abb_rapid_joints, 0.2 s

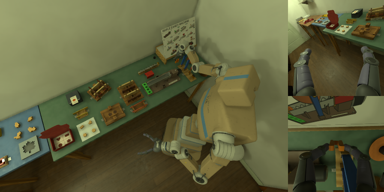R joints 30 30 51 65 -32 -100 113, 348 -659 71, 8 -8 -99, -75 -66 0, 32, tips 0 -23 145, 0 25 146. L joints -1 31 -12 133 13 -63 97, 480 338 241, 92 10 -37, -1 -96 -28, 126, tips 0 75 146, 0 -74 147. Torso joints 621. Base. Camera 437 479 1303, 11 -43 -89, -97 -26 1
T_ROB_R: MoveAbsJ [30.1,29.5,50.7,64.8,-32.0,-100.2,113.1], vmax, fine, tool0;
T_ROB_R: g_MoveTo 31.7;
T_ROB_R: Set_thumb [0.0,-23.0,144.9];
T_ROB_R: Set_index [0.0,25.2,146.2];
T_ROB_L: MoveAbsJ [-1.0,30.8,-12.0,132.9,12.8,-62.7,96.5], vmax, fine, tool0;
T_ROB_L: g_MoveTo 126.1;
T_ROB_L: Set_thumb [0.0,74.5,146.0];
T_ROB_L: Set_index [0.0,-74.0,146.6];
Set_torso [621.3];
Set_base [0.0,0.0,0.0];

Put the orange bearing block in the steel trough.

T_ROB_R: MoveAbsJ [32.2,28.6,48.3,63.9,-32.5,-101.1,112.0], vmax, fine, tool0;
T_ROB_R: g_MoveTo 17.0;
T_ROB_R: Set_thumb [0.0,7.0,130.0];
T_ROB_R: Set_index [0.0,-20.9,120.3];
T_ROB_L: MoveAbsJ [-1.0,30.8,-12.0,132.8,12.7,-62.7,96.6], vmax, fine, tool0;
T_ROB_L: Set_thumb [0.0,74.6,146.0];
T_ROB_L: Set_index [0.0,-74.1,146.5];
Set_base [0.0,-0.1,0.0];
